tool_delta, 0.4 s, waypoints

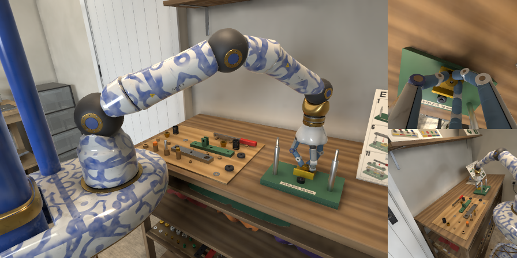R 352 421 663, 0 100 1, 71 0 -70, 14, tips 0 -15 144, 12 1 142, -5 17 144. Base. Camera 464, -2 38 93, 100 6 0

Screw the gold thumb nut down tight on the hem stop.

R500500499500500501508t502524485i467510482m516456470 B500500500
